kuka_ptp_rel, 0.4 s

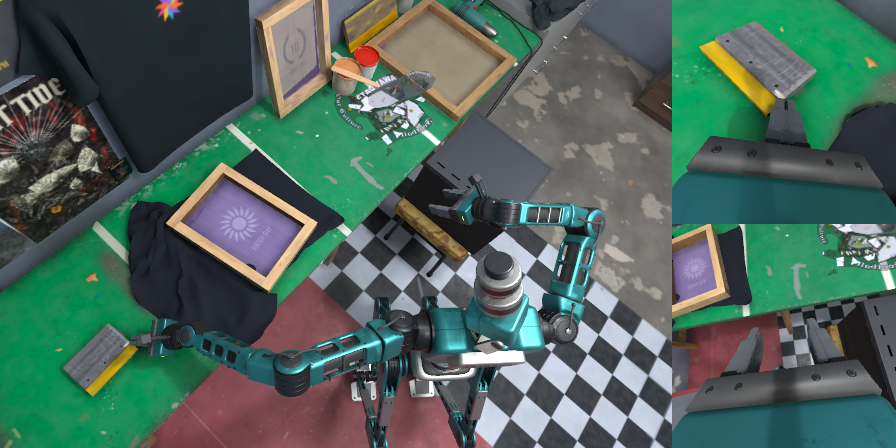R joints 112 21 -73 110 -95 75 51, 409 71 250, 50 50 -71, 71 -71 0, 62. L joints 56 115 -98 62 -120 24 76, 76 926 24, 4 83 -56, 100 -4 0, 3. Torso joints 10. Camera -128 555 1319, 39 -15 -91, -5 -99 14

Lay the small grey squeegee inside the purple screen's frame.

R: PTP_REL {A1 0.05, A2 -0.03, A3 0.03, A4 -0.06, A5 0.05, A6 0.04, A7 -0.03}
L: PTP_REL {A1 1.40, A2 2.73, A3 -4.29, A4 -0.79, A5 1.41, A6 -1.13, A7 0.47}
L: GRIP(6.5)
